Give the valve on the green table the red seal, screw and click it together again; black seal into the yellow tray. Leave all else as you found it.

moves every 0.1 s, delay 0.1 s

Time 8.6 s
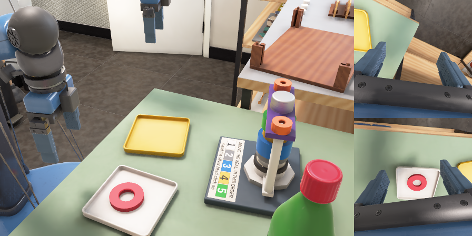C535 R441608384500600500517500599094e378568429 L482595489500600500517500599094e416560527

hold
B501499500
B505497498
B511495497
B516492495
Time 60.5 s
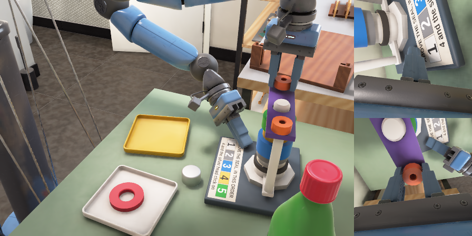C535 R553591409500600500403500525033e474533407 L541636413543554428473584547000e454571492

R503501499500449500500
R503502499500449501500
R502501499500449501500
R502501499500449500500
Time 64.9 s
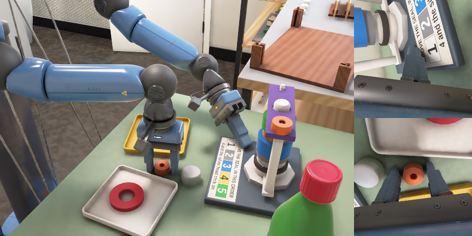C535 R489642399500600500402500518048e410576404 L541636413543554428473584547000e454571492

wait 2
R502489500
R503476498500502501497
R510469492500508500500
R518467485500514500500
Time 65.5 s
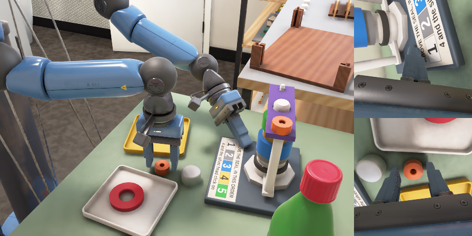C535 R489636399500600500402500520048e410576404 L541636413543554428473584547000e454571492

R522467480500516501500
R525469478500517501500
R526470478500517501500
R527470479500517500500
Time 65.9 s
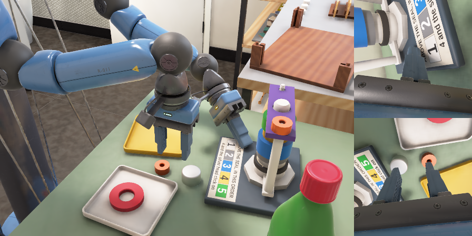C535 R499620390500600500411500545045e423573401 L541636413543554428473584547000e454571492

R528471479500517500500
R528471478500517501500
R529471478500517501500
R530472480500517500500
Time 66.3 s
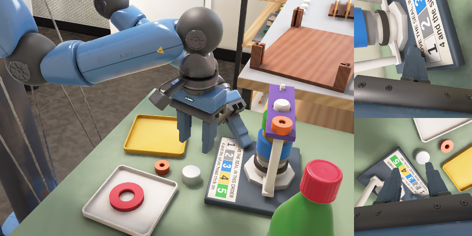C535 R510606381500600500426500567045e437566396 L541636413543554428473584547000e454571492

R531473480500517499500
R532474481499517499500
R534475482499517500500
R536476485500517501500
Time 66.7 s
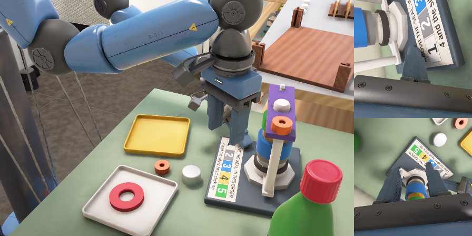C535 R523593372501600499446501584045e452557391 L541636413543554428473584547000e454571492

R538479490501517501500
R540484496500517500500
R535496507500516500500
R528506515500517500500
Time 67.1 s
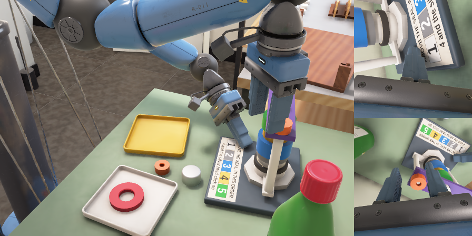C535 R539584370500600500470500595045e466542388 L541636413543554428473584547000e454571492

R516508511500531500500
R507504504500546500500
R503502499500553500500
R502501498500554500500
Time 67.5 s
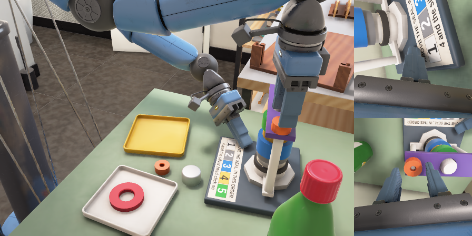C535 R544586374499600500514500599045e468540390 L541636413543554428473584547000e454571492

R502502499500554500500
R502502499500554500500
R502502499500555500500
R502502499500555500500
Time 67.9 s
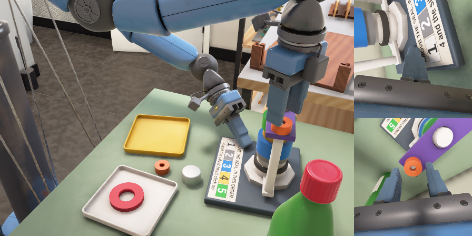C535 R544586374500600500583500556045e468540390 L541636413543554428473584547000e454571492

R502502499500554500500
R503502499500554501500
R503502499500555501500
R503502499500554500500
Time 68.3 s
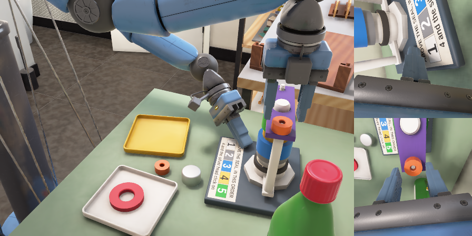C535 R544586374500600500597500476045e468540390 L541636413543554428473584547000e454571492

R502502499500554500500
R502501499500555500500
R502501499500555500500
R502502499500550500500
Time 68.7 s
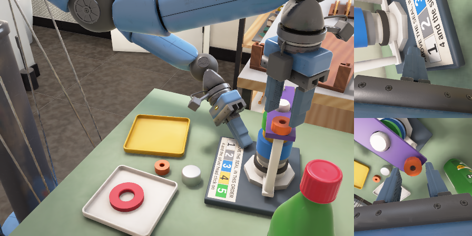C535 R544586374500600500537500407045e468540390 L541636413543554428473584547000e454571492

R503503499500531500500
R503502499
hold
hold
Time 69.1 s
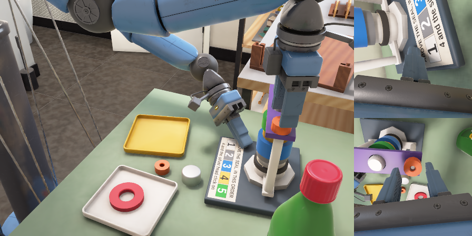C535 R544586374500600500500500400045e468540390 L541636413543554428473584547000e454571492

R502515499500500501500
R502526499500500501460
R502519499501500500460
R502507499501500500460
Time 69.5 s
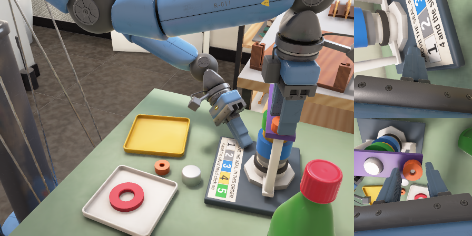C535 R544592374500600500500500400045e467541390 L541636413543554428472584547000e454571492

hold
hold
R503502499499500500467
R503502499499496500500
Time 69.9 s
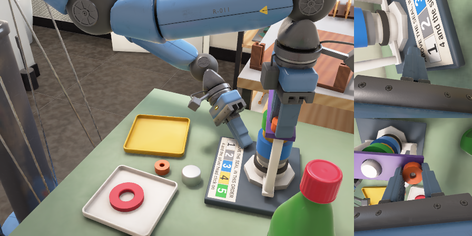C535 R544593374500600500500500400033e467541390 L541636413543554428473584547000e454571492

R503502499500477500500
R503501499500456500500
R503501499500447500500
R503501499500446500500
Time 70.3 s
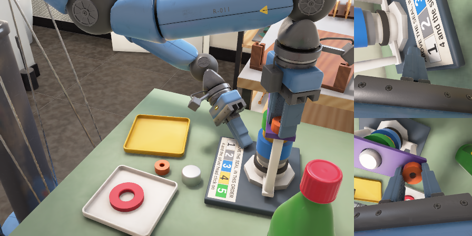C535 R544593374500600500534500406033e467541390 L541636413543554428473584547000e454571492

R503501500500445500500
R503501500500445500500
R502501500500446500500
R502501500500446500500
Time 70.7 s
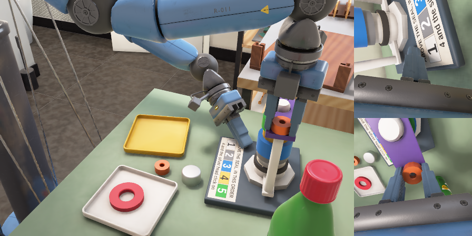C535 R544593373499600500593500463033e467541390 L541636413543554428472584547000e454571492

R502501500501445500500
R502501500501445500500
R502501500501445500500
R501501500501445500500
